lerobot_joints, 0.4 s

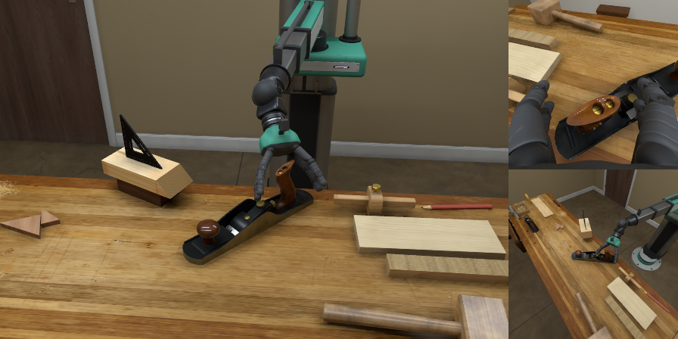R joints 9 134 142 32 -45 48, 983 -49 75, 75 27 -60, 33 -94 0, 126, tips 18 -74 147, 18 74 147, -18 74 147, -18 -73 147. Torso joints 774. Camera 1891 -57 685, -85 -7 -53, -8 100 0
{"j1.pos": 8.7, "j2.pos": 134.1, "j3.pos": 141.8, "j4.pos": 32.0, "j5.pos": -45.2, "j6.pos": 48.5, "grip.pos": 100, "thumb_x.pos": 18.3, "thumb_y.pos": -73.5, "thumb_z.pos": 147.2, "index_x.pos": 18.4, "index_y.pos": 73.8, "index_z.pos": 146.6, "middle_x.pos": -18.4, "middle_y.pos": 73.7, "middle_z.pos": 146.7, "ring_x.pos": -18.4, "ring_y.pos": -73.4, "ring_z.pos": 146.5, "t1.pos": 773.7}

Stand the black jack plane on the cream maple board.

{"j1.pos": 8.7, "j2.pos": 134.3, "j3.pos": 141.9, "j4.pos": 32.2, "j5.pos": -45.2, "j6.pos": 48.3, "grip.pos": 100, "thumb_x.pos": 18.4, "thumb_y.pos": -73.7, "thumb_z.pos": 147.1, "index_x.pos": 18.4, "index_y.pos": 73.9, "index_z.pos": 146.8, "middle_x.pos": -18.4, "middle_y.pos": 74.6, "middle_z.pos": 146.1, "ring_x.pos": -18.4, "ring_y.pos": -73.8, "ring_z.pos": 146.7, "t1.pos": 785.0}
